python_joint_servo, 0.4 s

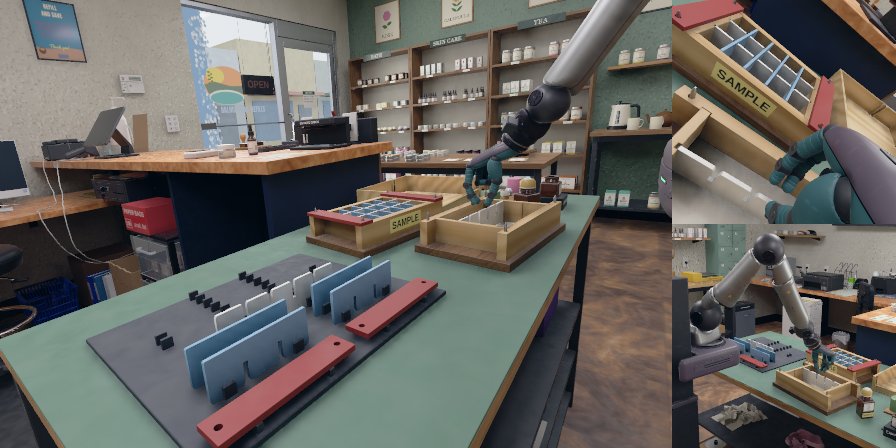R joints 71 46 36 117 -14 -7 -28, 456 -239 100, 4 2 -100, 99 -15 4, 14, tips 15 32 125, 24 61 126, 6 62 125, -10 40 66, -22 39 60. Torso joints 757. Base. Camera 178 621 291, 62 -74 -26, -78 -63 -8
arm.servo_j([1.246, 0.802, 0.620, 2.044, -0.251, -0.129, -0.491])
arm.gripper.move(0.014)
arm.move_thumb(0.015, 0.032, 0.125)
arm.move_index(0.024, 0.061, 0.126)
arm.move_middle(0.006, 0.062, 0.125)
arm.move_ring(-0.010, 0.040, 0.066)
arm.move_little(-0.022, 0.039, 0.060)
torso.move(0.757)
base.move(0.000, 0.000, 0.000)

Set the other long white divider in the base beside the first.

arm.servo_j([0.910, 0.605, 0.511, 2.154, -0.044, -0.177, -0.387])
arm.move_ring(-0.010, 0.041, 0.066)
arm.move_little(-0.021, 0.039, 0.060)
